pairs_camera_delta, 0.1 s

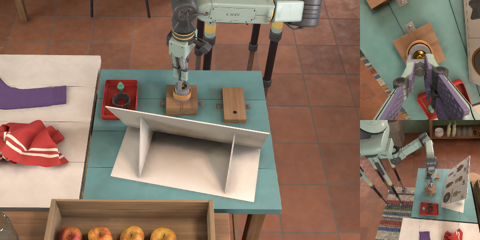R 8 -148 1521, -1 64 77, -44 69 -58, 13. Camera 1225, 1 -64 -77

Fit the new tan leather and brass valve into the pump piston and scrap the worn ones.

position x=+0 y=+2 z=+4 grip=-13
